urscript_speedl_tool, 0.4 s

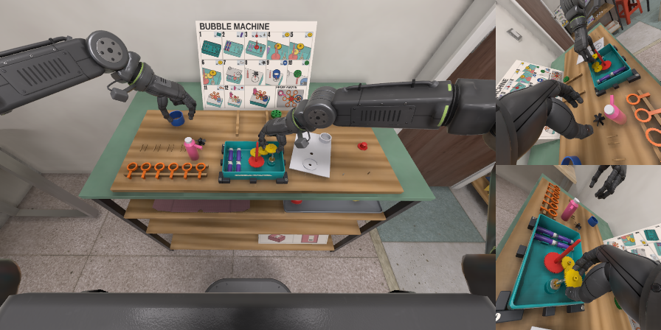R 71 446 383, -1 100 0, -87 -1 50, 28, tips 13 17 104, 20 59 105, 6 58 105, -9 36 47, -18 35 43. L -189 362 423, 0 100 0, -95 0 -31, 42, tips 13 -12 105, 20 -66 105, 6 -67 105, -8 -33 55, -18 -33 50. Base. Head 0 54. Camera 522, 0 82 58, 100 0 0

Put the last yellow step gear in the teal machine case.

speedl(in_tool([0.000, 0.001, 0.024, 0.00, 0.00, 0.00]), a=5) # right
rq_move(213) # right
set_thumb([0.000, 0.000, 0.000]) # right
set_index([0.000, 0.000, 0.000]) # right
set_middle([0.000, 0.000, 0.000]) # right
set_ring([0.000, 0.000, 0.000]) # right
set_little([0.000, 0.000, 0.000]) # right
speedl(in_tool([0.000, 0.000, 0.000, 0.00, 0.00, 0.00]), a=5) # left
rq_move(123) # left
set_thumb([0.000, 0.000, 0.000]) # left
set_index([0.000, 0.000, 0.000]) # left
set_middle([0.000, 0.000, 0.000]) # left
set_ring([0.000, 0.000, 0.000]) # left
set_little([0.000, 0.000, 0.000]) # left
set_base([0.000, 0.000, 0.000])
set_head([0.00, 0.00])
